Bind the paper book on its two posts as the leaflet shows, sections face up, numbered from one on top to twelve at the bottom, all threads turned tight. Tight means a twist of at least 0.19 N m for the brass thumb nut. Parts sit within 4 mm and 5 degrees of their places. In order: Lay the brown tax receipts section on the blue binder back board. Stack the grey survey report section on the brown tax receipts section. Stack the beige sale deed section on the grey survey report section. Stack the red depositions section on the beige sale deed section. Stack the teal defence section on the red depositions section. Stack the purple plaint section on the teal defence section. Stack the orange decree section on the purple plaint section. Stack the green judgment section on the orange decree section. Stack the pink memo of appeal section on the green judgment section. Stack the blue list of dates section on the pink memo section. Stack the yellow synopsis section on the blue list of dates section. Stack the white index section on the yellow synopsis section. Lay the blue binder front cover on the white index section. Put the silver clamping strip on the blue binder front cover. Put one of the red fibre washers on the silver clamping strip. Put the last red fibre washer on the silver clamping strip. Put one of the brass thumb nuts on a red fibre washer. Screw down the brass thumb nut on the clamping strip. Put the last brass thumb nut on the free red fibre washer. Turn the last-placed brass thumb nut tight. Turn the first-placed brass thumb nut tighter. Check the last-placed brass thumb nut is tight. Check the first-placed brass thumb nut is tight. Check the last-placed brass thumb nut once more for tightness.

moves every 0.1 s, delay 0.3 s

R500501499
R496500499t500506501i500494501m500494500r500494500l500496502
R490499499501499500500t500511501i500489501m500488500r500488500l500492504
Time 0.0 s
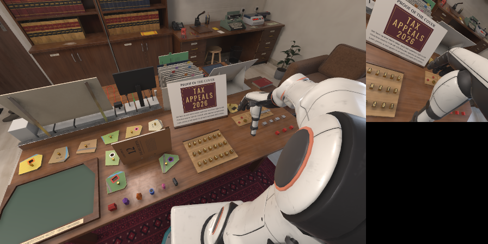C547 R580633378501600500493501600136t521485675i530648677m506649678r482650673l460647646e537534263

R484498499501498500500t500511501i500488500m500488500r500488500
R480498498501498500500t500512500i500489500m500488500r500488500
R474498498501498500500t500512500i500488500m500488500r500488500l501497502
R468498498501497501500t500512500i500488500m500488500r500488500l501496502
R464498497501496501500t500512500i500489500m500488500r500488500l500496502
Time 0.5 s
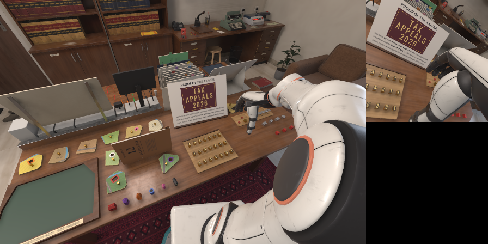C547 R574632378501600501491500600118t521496677i530635678m506637678r482637673l460640650e535534261

R463498497501496501500t500511500i500488500m500488500r500488500l500494503
R462499497502496501500t500510500i500488500m500488500r500488500l500492503
R462500498502496501500t500509500i500488500m500488500r500488500l501490503
R462501498501496501500t500509500i500488500m500488500r500488500l500489501
R463502498501496501500t500509500i500488500m500488500r500488500l499492499
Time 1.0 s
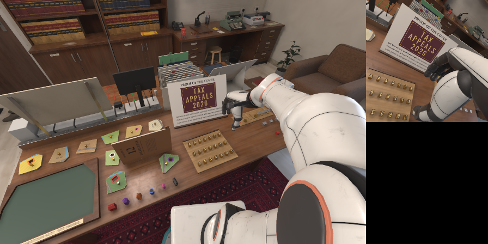C547 R556630377501600503485497599079t521516677i530615678m506616678r482617673l461632653e533535253

R463503498502496502500t500509500i500488500m500488500r500488500l499495498
R463503498502496502500t500509500i500488500m500488500r500488500l500493499
R463504498501496502500t500510500i500493500m500489500r500489500l500488500
R463505498502496502500t500510500i500494500m500495500r500495500l500487500
R464505498502496502500t500511500i500496500m500496500r500497500l500488500
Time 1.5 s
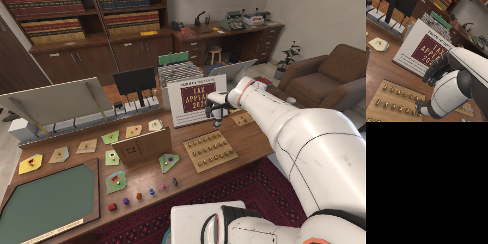C547 R535631377500600506478494597045t521530677i530596678m506597678r482597673l461616655e535536246

R463506498502496501500t500502499i500497499m500498499l500487500
R463506498501497501500t501510497i500492498m500495499l500490500
R463506498501497502500t500503500i501500500m500499500l500498500
R464505498502496502500t500506499i500498500m500499500l500498500
R463506498502496502500t501512497i499495499m500498499
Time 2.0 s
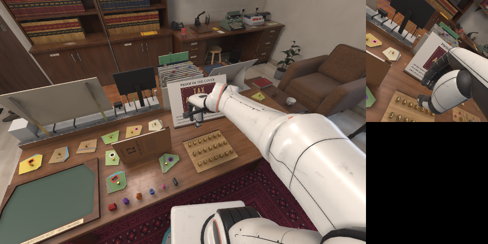C547 R514633376499600508471492595023t522542676i530587678m506587678r482588673l461595655e540536245

R463506498502496502500t500498500i500501500m500501500
R463505499501496502500t499495502i500505501m500502501
R463506499501496502500
R463506498501497502500
R464507498501498501500
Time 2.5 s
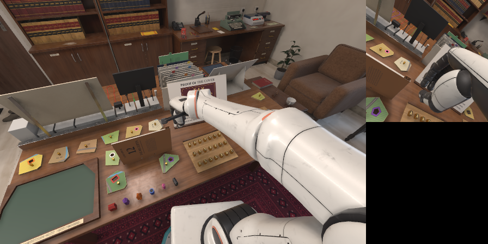C547 R494636375497599511464489593012t522551675i530583677m506585677r482588673l460591655e543535249

R464507498501498501500
R465507499501498502500
R467507498
R468508498
R470508498
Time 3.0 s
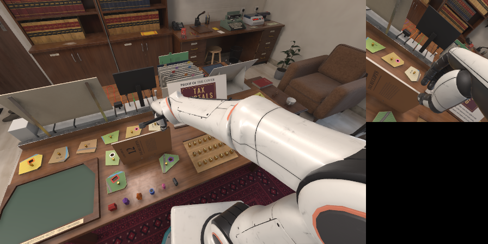C547 R474639375496599512460487591019t521546676i530587678m506587678r482588673l460591655e542534259

R473507499
R475507499
R480507499
R486505499
R491503499
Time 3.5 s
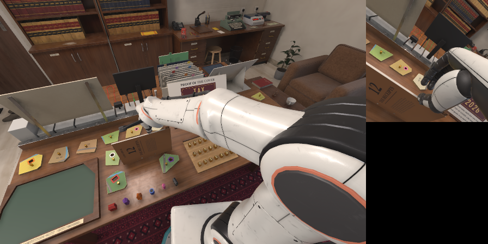C547 R457642374495599512459487590019t521546676i530587678m506587678r482588673l460591655e536534268

R494503499
R496503499
hold
R501501499501500500500
hold
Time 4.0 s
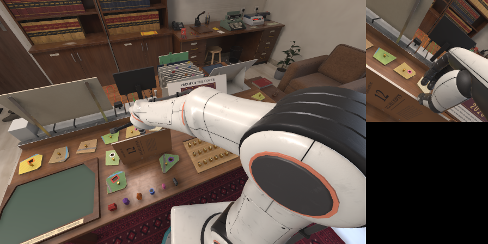C547 R450644374494599512459487590019t521546676i530587678m506587678r482588673l460591655e532534272

hold
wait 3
R502502499
hold
R501502499
hold
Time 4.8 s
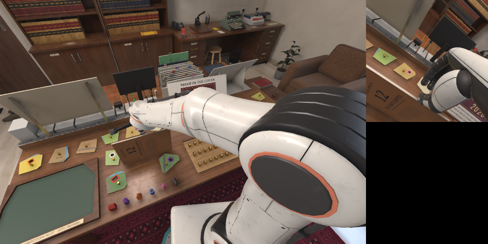C547 R450644374494599513459486590019t521546676i530587678m506587678r482588673l460591655e532534272

hold
R501503491500499500500
R501506485
R501512488
R501519495
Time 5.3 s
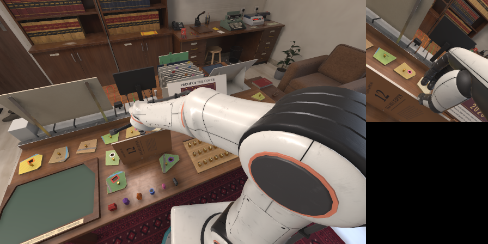C547 R450645374494599513459486590019t521546676i530587678m506587678r482588673l460591655e532534272

R501523499
R501522500
R501513499
R501505499
hold
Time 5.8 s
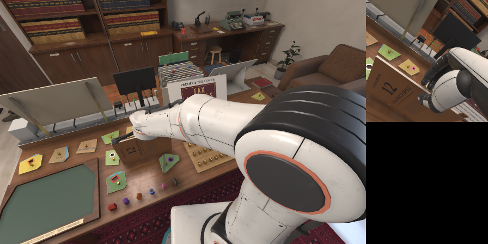C547 R450653370495599512458486590019t521546676i530587678m506587678r482588673l460591655e531534273

Rt500503500i500497500m500497500r500497500l500497500
Rt500505500i500495500m500495500r500495500l500495500
Ri500495500m500494500r500495500l501495500
Rt500504500i500495500m500494500r500495500l501495500
Rt500504500i500495500m500494500r500495500l500495500
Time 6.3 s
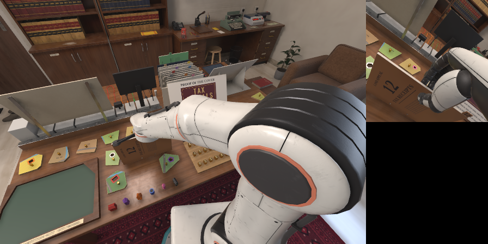C547 R450655370494599512458486590016t521548677i530586678m506585678r482586673l460589655e529534274

Rt500504500i500495500m500494500r500494500l500495500
Rt500504500i500494500m500495500r500494500l500495500
Rt500501499i500499499m500499499r500494500l500494500
Rt501512496i500495498m500497498r500495500l500495500
Rt502524491i499490495m500495496r500497498
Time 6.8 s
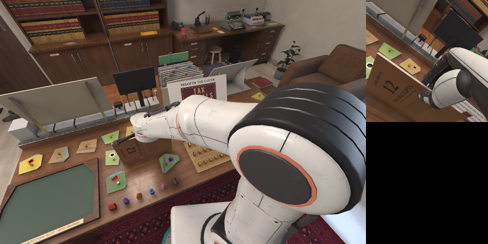C547 R450654370494599513458486590003t521553677i530578678m506576679r482577673l461581655e529534274

Rt503530488i499486494m501492496r501495498
Ri499486494
Ri499485494r501496498l500499500
Rr501496498
hold
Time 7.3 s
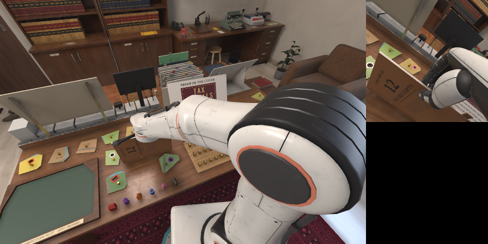C547 R450655370494599512458486590000t522555676i530577678m506576678r482574673l461575655e529534274

R501500500i499484494r500497499
R503494500
R506486500
R517478499
R528474499
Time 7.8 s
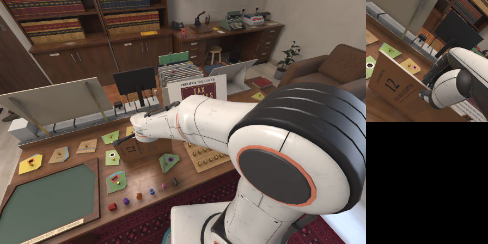C547 R450654370494599512458486590000t522555676i530578678m506575678r482573673l461574655e530534274

R536476500
R539482500
R541483500
R542481500
R543478501499501499500
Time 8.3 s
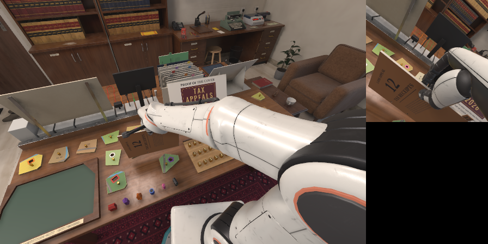C547 R463642370494599513458485590000t522555676i530578678m506575678r482572673l461574655e539533264

R548474501499505499500
R553470501499508499500
R556469501498510499500
R558468501498511499500
R557468502498511498500
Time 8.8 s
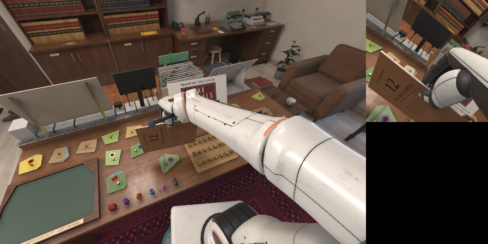C547 R487629371494599513463486592000t522555676i530578678m506575678r482572673l461574655e547536247

R557469502498511498500
R557469502498512498500
R557469501498511498500
R558469502499508497500
R558468502499505497500
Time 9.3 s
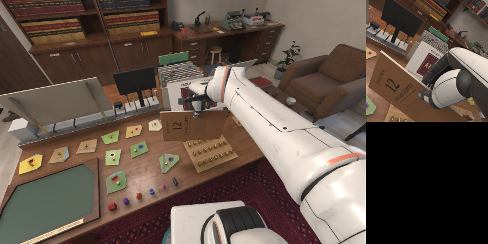C547 R518612371496599512482488598000t522555676i530578678m506575678r482572673l461574655e542541231

R557469502
R556471502t501528489r501496498
R542479501
R526488501
R512496500
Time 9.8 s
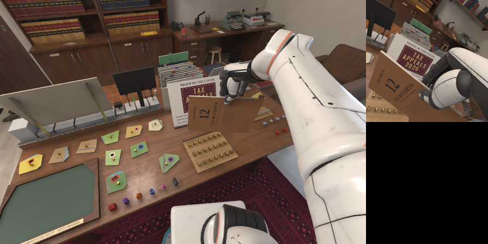C547 R548594372498599511492489599000t522555676i530578678m506575678r482572673l461574655e530540232

hold
Ri498483493m500494497r500498499
hold
hold
hold
